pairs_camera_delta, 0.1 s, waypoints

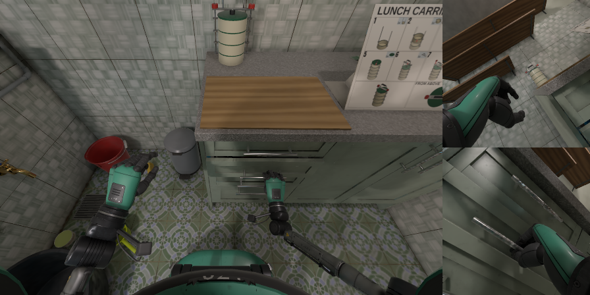R 198 124 722, 0 -34 94, 0 -94 -34, 0, tips 14 45 122, 21 50 125, 4 47 123, -11 44 119, -27 55 109. L -187 43 449, 24 -39 89, -11 90 43, 17, tips 15 -24 124, 15 -69 126, 7 -43 74, -10 -40 66, -22 -39 60. Base. Head 0 45. Camera 1288, 0 -61 -79

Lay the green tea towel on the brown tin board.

R: position x=-1 y=-10 z=+4 rotation rx=+0.0 ry=+0.1 rz=+0.1 grip=+1 thumb thumb_x=+6 thumb_y=+26 thumb_z=-13 index index_x=-2 index_y=-22 index_z=-12 middle middle_x=+0 middle_y=-2 middle_z=-2 ring ring_x=+0 ring_y=+0 ring_z=+0 little little_x=+0 little_y=+1 little_z=+0 | L: position x=+0 y=+0 z=+0 rotation rx=-0.2 ry=+0.0 rz=+0.9 grip=-1 thumb thumb_x=+0 thumb_y=+0 thumb_z=+0 index index_x=-1 index_y=+0 index_z=+0 middle middle_x=+0 middle_y=+0 middle_z=+0 ring ring_x=+0 ring_y=+0 ring_z=-1 little little_x=+0 little_y=+0 little_z=+0 | base forward=+0 left=+0 turn_left=+0.0
